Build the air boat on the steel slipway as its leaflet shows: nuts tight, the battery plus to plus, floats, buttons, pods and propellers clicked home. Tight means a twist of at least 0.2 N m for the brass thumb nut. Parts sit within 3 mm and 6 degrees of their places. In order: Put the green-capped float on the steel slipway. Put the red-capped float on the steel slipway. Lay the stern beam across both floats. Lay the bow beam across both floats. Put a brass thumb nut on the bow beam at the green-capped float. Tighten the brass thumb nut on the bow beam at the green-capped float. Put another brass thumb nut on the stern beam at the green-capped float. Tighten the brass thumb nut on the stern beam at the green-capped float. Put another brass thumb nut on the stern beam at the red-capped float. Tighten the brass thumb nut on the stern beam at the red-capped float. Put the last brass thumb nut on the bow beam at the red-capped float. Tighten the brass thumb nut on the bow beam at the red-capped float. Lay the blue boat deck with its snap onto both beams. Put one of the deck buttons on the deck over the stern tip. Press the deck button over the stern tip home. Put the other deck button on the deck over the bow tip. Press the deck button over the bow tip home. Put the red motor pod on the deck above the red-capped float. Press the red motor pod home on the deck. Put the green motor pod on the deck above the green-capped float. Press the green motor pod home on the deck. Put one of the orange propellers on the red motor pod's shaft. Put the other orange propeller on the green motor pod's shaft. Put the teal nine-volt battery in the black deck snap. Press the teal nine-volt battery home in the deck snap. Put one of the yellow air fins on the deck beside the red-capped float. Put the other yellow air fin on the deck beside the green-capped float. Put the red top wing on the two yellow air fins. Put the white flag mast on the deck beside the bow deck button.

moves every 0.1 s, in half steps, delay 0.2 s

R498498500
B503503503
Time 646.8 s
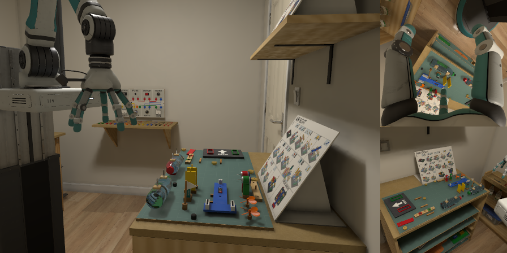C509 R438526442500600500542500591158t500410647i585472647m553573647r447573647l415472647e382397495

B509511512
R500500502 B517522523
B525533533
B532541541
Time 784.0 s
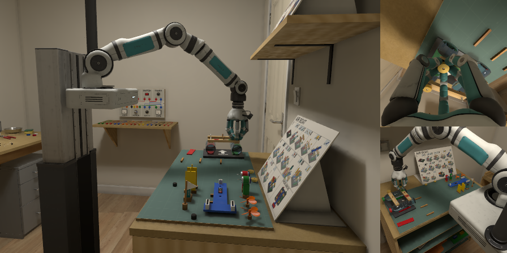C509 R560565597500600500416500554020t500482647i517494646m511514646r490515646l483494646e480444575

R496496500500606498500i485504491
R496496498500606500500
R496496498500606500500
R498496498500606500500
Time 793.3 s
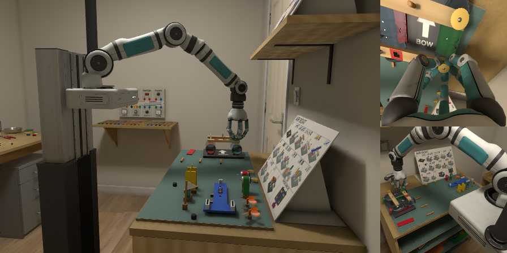C509 R560565597500600500568500427020t500483646i517494646m512513645r492516646l483496646e480444575

R498496498500556500500m487490491
R498496498500556500500i486510491m486491492r504480489l518499491
R496496498500558500500i487511491m484493491r506481489l519496490
R496496498500558498500
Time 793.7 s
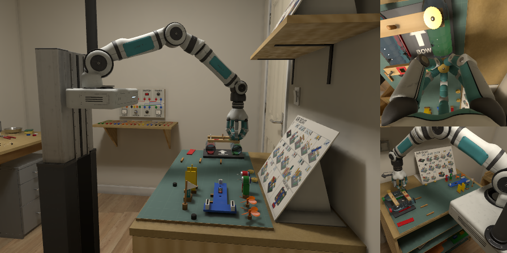C509 R560565597500600500533500406019t500483646i516492645m514512645r491515646l483498646e480444575

R496496498500556498500i487513491m483494491l520494490
R496496498500556500500
R498496498500558500500i488514491m481495492l520492490
R498496498500558500500
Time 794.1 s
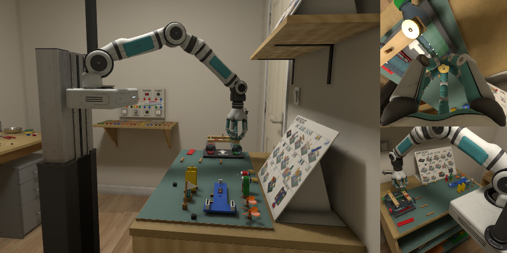C509 R560565597500600500492500400019t500483646i516492645m514511645r491515646l483498646e480443575

R498496498500558500500i488515491r504480489l521491490
R498496498500558500500m485490491l518499491
R496496498500558498500i488516491m486490491r502478489l515505491
R494496499500558498500i489509492m487490491l512512492
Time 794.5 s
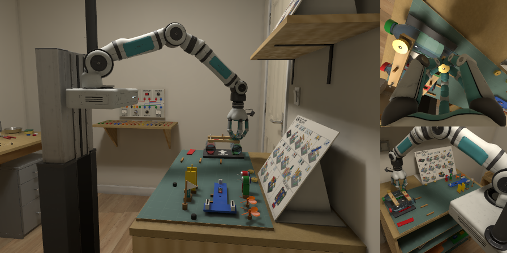C509 R561565597500600500452499412020t500483646i516494645m510515646r492516646l488487645e480444575

R494498501500558500500t501513493i489505494m488491492r502477488l510517493
R494498499500552500500t501513493i488500494m490489491r505479488l509517492
R494498499500534500500t501513493l510517492
hold
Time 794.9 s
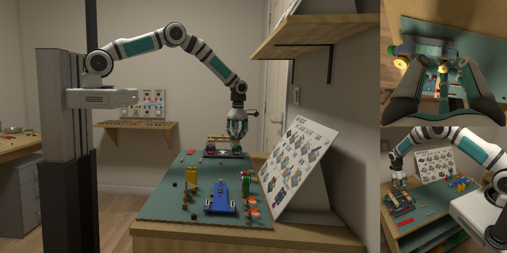C509 R561565597500600500420500440019t500483646i517499645m510514646r490516647l487488646e480444575

R494498499t501512493i488503493r503477488l512516491
Rt501512493i488503493l512517490
Rt501509495i491502495m491493494r506484491l511509493
Rt500503498i497501498m497498498r501494497l504504498
Rt500499500i501500500m500501500r499500500l500499500
Rm500501500l499500500
Rr498500500
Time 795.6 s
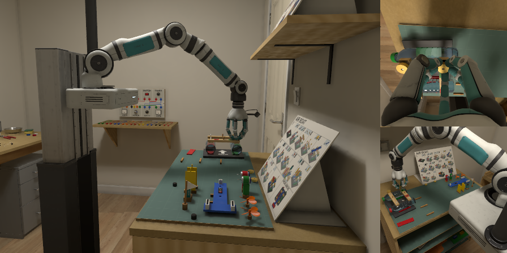C509 R561565597500600500414500448020t500483646i516497645m511513645r492517647l485489646e480443575

Rt500500499i500500499m500501500l498501500
Rt500498500i502500500m501502500r498502500l497500500
Rt500493500i507497500m503506500r496504500l491500500
Rt500492500i508496501m503507500r495503500l492501500
Rt500495500i506496501m502505500l494502500
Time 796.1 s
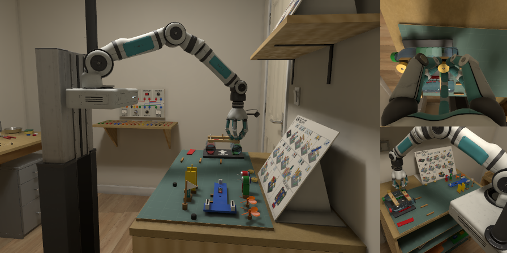C509 R561565597500600499414500448025t500480646i519496645m513515646r490518647l483489646e480443575

Rt500499500i502498501m501502501l498502500
Rl499502500
hold
Ri499500500
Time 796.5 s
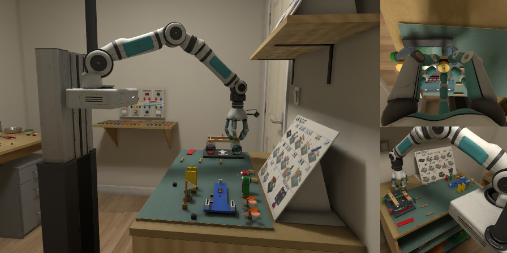C509 R560565597500600499415500448036t500474646i526492646m516521647r485521647l475491646e480444575

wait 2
R498478498
R498460496500496500500
R498460478500480500500
R501472456500460500500
R505482432500438500500
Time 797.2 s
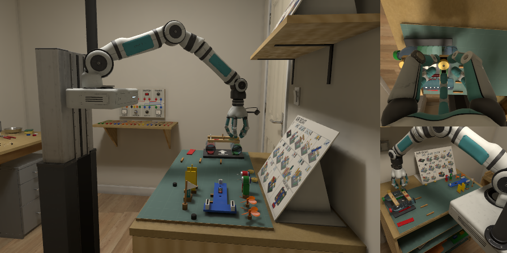C509 R561561597500600499415500447036t500474646i525492646m516521647r485521647l475492646e479441574

R507490416500424500500
R506494408500418500500
R506496408500416500500
R504498410500416502500
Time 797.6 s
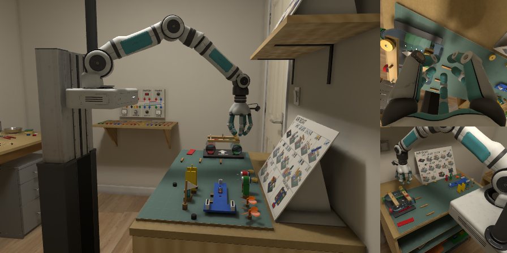C509 R562557584500600499445500417036t500474646i525492646m516521647r485521647l475492646e478437568

R506500410500414502500
R506500410500414500500
R506504410500416500500
R506508410500416500500
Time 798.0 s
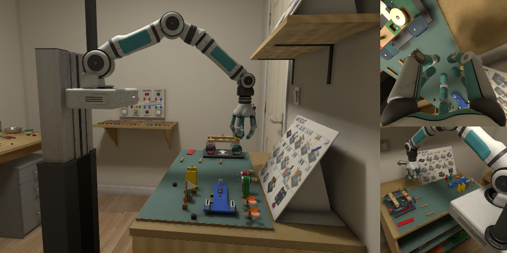C509 R563557564500600500506500400036t500474646i525492646m516521647r485521647l475492646e479437558

R506514410500416500500
R505526416500420500500
R504536426500426500500
R501542452500446498500
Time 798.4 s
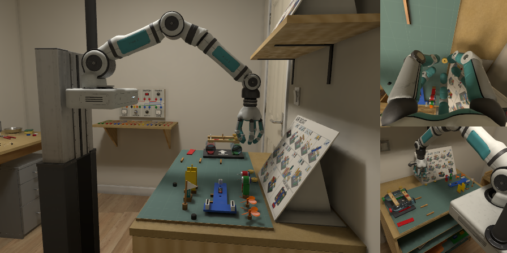C509 R565559544500600500564500423036t500474646i525492646m516521647r485521647l475492646e480439549

R498538478498468498500
R499522492498484500500
hold
hold
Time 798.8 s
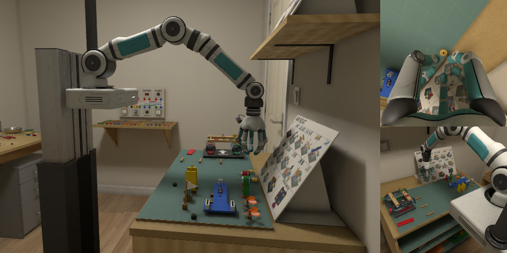C509 R565568533500600500589500455036t500474646i525492646m516521647r485521647l475492646e483446543

hold
R496524500
R496550500500502498500
R498558500
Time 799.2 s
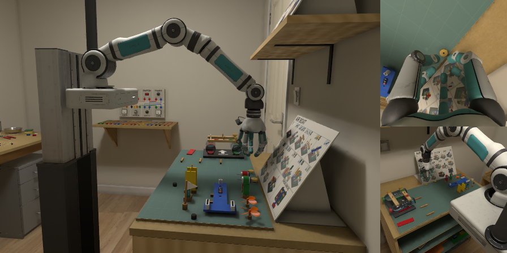C509 R566569533500600500590500457036t500474646i525492646m516521647r485521647l475492646e483447543

R500552498
R496548498
R496542498
R498532498
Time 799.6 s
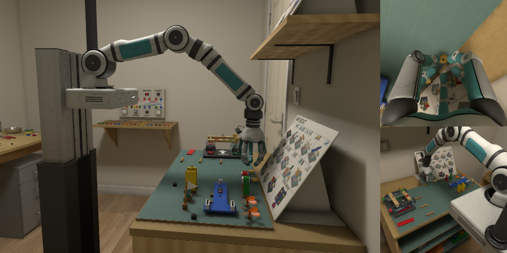C509 R566581533500600500590500457036t500474646i525492646m516521647r485521647l475492646e486454543

R498522500
R496512500
Rm500501500
R498498498
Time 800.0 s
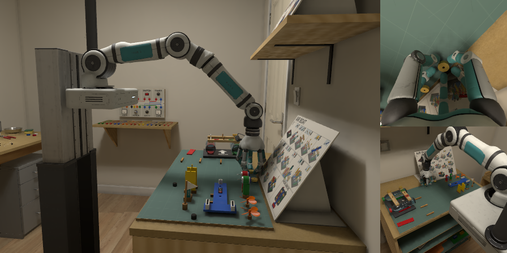C509 R565589533500600500590500457036t500474646i525492646m515520647r485521647l475492646e487460543

hold
Rt500501500i499500500m499499500r501498500l501501500
Rt500505500i496501500m497497500r503495500l504502500
hold
Rt500505500i496501500m497496500r503495500l504501500
Rt500505500i495501500m497496500r503495500l505501500
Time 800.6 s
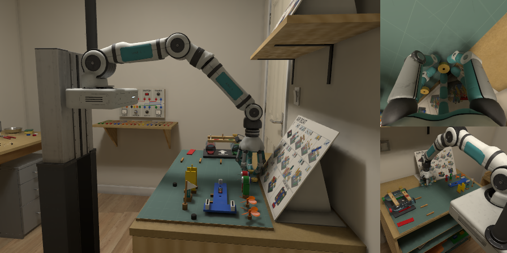C509 R565589533500600500590499457033t500476646i524492646m514520647r486520647l476492646e487461543

Rt500505500i496501500m497496500r503495500
Rt500503500i495502500m497496500r504495499l505501500
Rt500499500i495502500m500500499r501499499l505502500
Rt500504498i497501498m497496497r504495497l503501498
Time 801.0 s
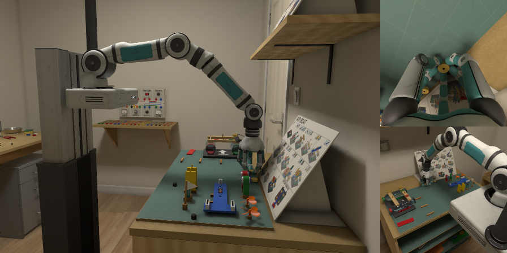C509 R565589533501600500590499457022t500481647i519494647m511516647r489515648l481494647e487461543

Rt500508496i492503495m494491495r507490494l508503495
Rt500512494i486504491m490487492r510486491l514504491
Rt500512494i485505491m490486491r511485490l515505491
R498496500i486505492l514504492
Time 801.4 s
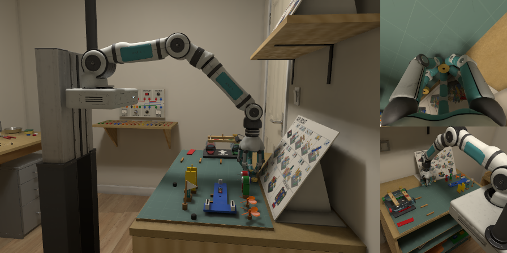C509 R565589533500600500590499457021t500482647i518494647m511515647r489514647l483494647e487461543

R498482500502494500500m491487492
R498462500502486500500r510486491
R494438503500468500500
R489424511500448500500
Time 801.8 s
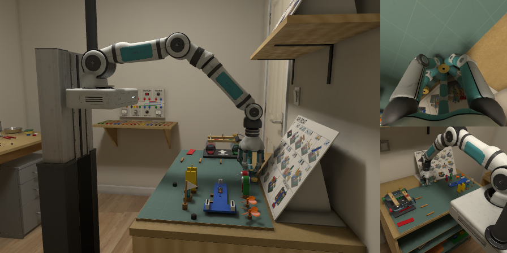C509 R565588533500600500591500458019t500482647i517494646m510514646r490514647l483495646e487460543

R483420524500434500500
R476426536500424500500
R471442545500420502500
R471456549500420502500
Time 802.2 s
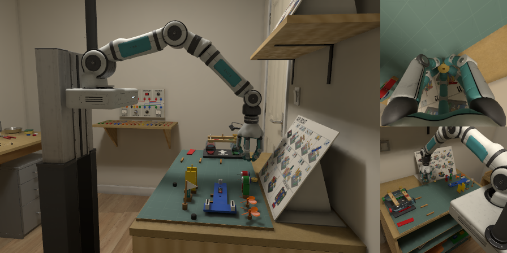C509 R564573536500600500600500492019t500482647i517494646m510514647r490514647l483495646e483447544

R469470549500420500500
R469476549500420500500
R467480549500420502500i487506492m492487492l514502492
R466484551500422500500
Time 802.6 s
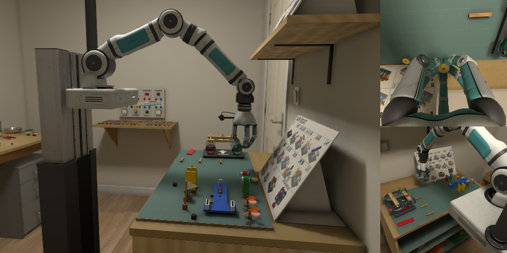C509 R558563547500600500586500551019t500482647i517494646m510514647r490514647l483495646e479435550

R466488551500422500500
R466490551500420502500
R466492551500420502500
R466494551500420500500
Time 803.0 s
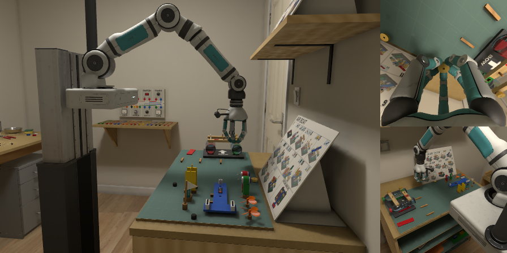C509 R551560558500600499542500591019t500482647i517494646m510514647r490514647l483494646e475429556

R467492549502420500500
R466494551502420500500
R468494551500420500500
R466496551500420500500
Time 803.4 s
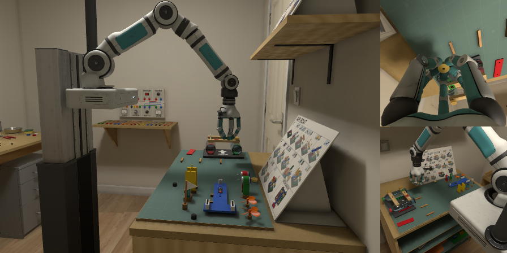C509 R544559570500600499483501599019t500482647i517494646m510514647r490514647l483494646e471425561

R466496551502422500500
R467496549502422500500
R467498549500420500500
R466498551500420500500
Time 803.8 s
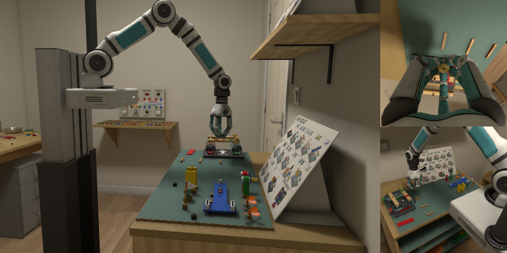C509 R537559582500600500430500571019t500482647i517494646m510514647r490514647l483494646e468422567

R466496551502420500500
R469498547502424500500
R476504536502442500500
R484508522500464500500
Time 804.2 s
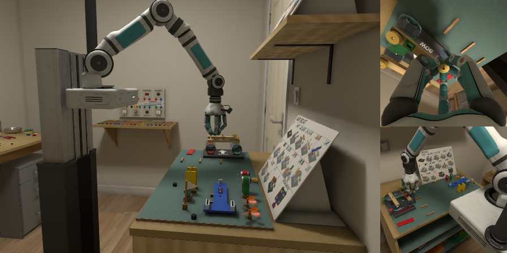C509 R531558593500600500402500518019t500482647i517494646m510514647r490514647l483494646e465420573

R491506509500482500500
hold
hold
hold
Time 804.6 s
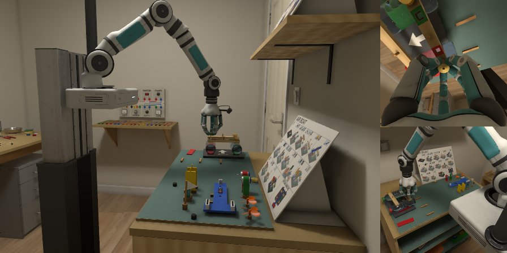C509 R527560599500600500401500487019t500482647i517494646m510514647r490514647l483494646e464420576

R498500498
R498502500
R500504500
R498506498
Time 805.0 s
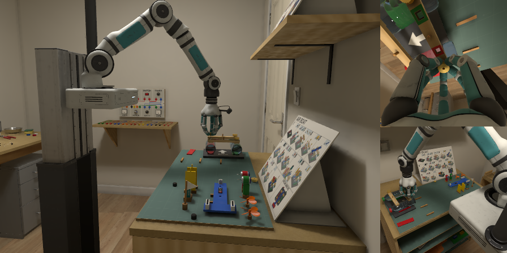C509 R527560599500600500401500487019t500482647i517494646m510514647r490514647l483494646e464420576

R498506498i486505492m493486492r509486491l513503493
R498506498
R498504498
R496502498
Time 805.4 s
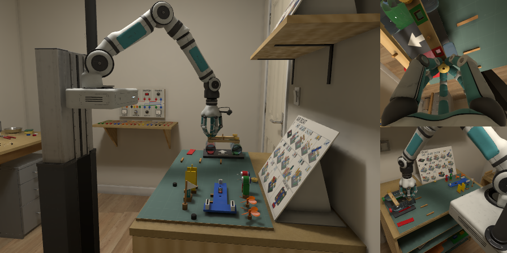C509 R528562599500600500401500487019t500482647i517494646m511514647r490513647l483494646e465421576

hold
hold
hold
R498506498
R498512498498506500500m491487492r510487491l514502493
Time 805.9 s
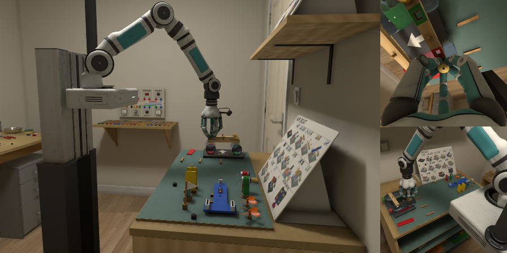C509 R527563599500600500401500487019t500482647i517494646m511514647r490513647l483494646e465422576

R498508498498544500500
R498500498500584500500
R498498498500602500500
R498498498500604500500
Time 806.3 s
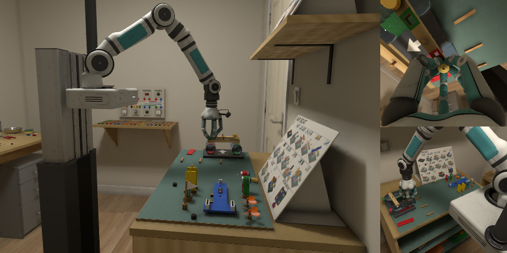C509 R527565599500600499400500510019t500482647i517494646m511514647r490514647l483494646e466423577

R498498498500606498500
R496498498500606498500
R496498498500606500500
R498498496500606500500
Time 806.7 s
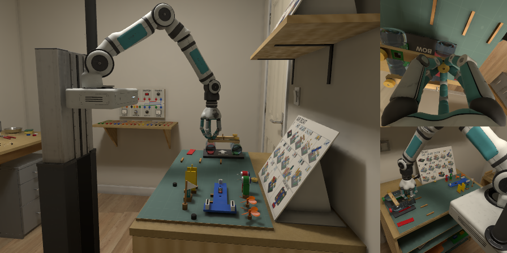C509 R528565600500600500437500578019t500482647i517494646m511514647r490514647l483494646e466423577

R496498496500604500500
R496498498500604500500
R496498498500606500500t500512493i487506492r508486491
R496498498500606500500
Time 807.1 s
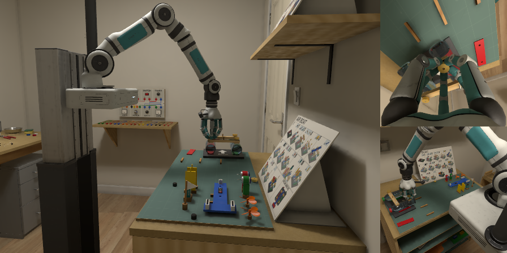C509 R528565599500600500511500599019t500482647i517494646m511514647r490514647l483494646e466423577

R496498498500606500500
R496498498500606500500
R496498498500604500500
R496498498500604500500
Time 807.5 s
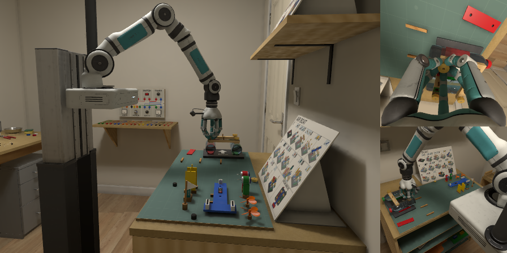C509 R528565599500600500579500561019t500482646i517494646m511514647r490514647l483494646e466423577

R496498498500606500500
R496498498500606500500
R496498498500606500500
R496498498500604500500
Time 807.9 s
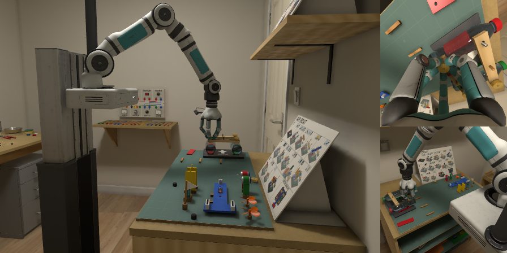C509 R528565599500600500599500487019t500482646i517494646m511514647r490514647l483494646e466423577

R496498498500604498500
R496498498500606498500
R498498498500606500500
R498498498500606500500
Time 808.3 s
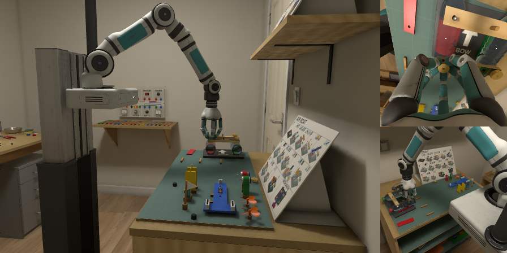C509 R527565599500600499560499420019t500482646i517494646m511514647r490513647l483494646e466423577

R498498498500606500500
R498498500500604498500
R498498498500604498500
R498496498500606500500
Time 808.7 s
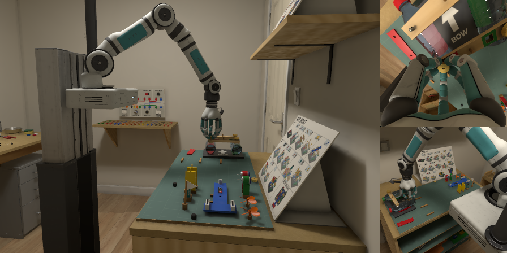C509 R527565599500600499485499401019t500482646i517494646m511514647r490513647l483494646e466423577

R498498498500606500500
R498498498500578498500
R498496498500534498500
hold
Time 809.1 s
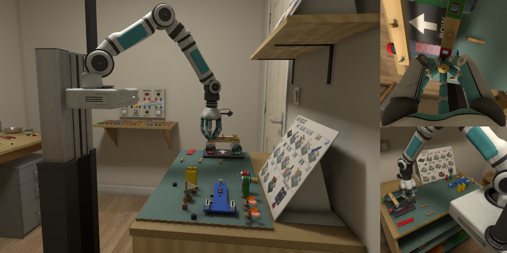C509 R527565599500600499421499439019t500482646i517494646m510514647r490513647l483494646e466423577

R498498498500500500500
Rt500512494i487506493m491488492r508488492
Rt500506498i494503497m496494497r504494497l507501497
Rt500499500i500499500m500499500r500499500l500500501
Ri501500500m501500500r500501500l499500500
Rm501500499r500500499
R498498498500474500500t500500499i501500499m501501499r500501499l500500499
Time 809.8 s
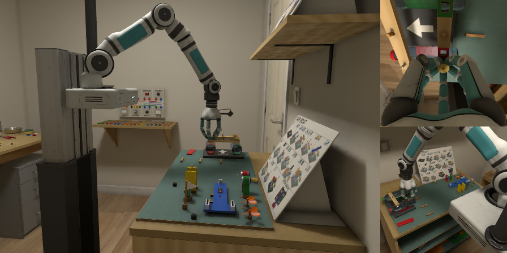C509 R527565599500600499416500446021t500481647i518493647m511515647r489514648l482494647e466423577

R498498498500430500500t500499499i501500499r499501499l499499499
R498498498500402500500t500495500i505498500m503505500r497505500l495498500
R496498498500396500500t500495500m503504500r497506499l494499499
R496498500500396500500t500497500i504499501r498504500l496500500
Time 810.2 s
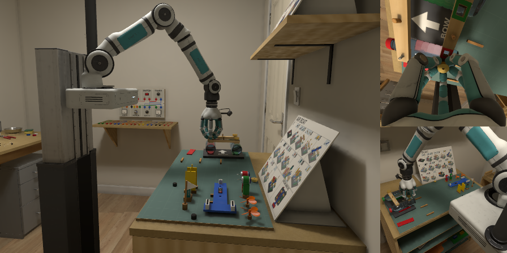C509 R528565599500600499439499421024t500479646i519493646m512516646r487516647l481493646e466423577

R498498500502394500500l499500500
R498498498502394500500
R498498498500396500500
R498498498500396500500
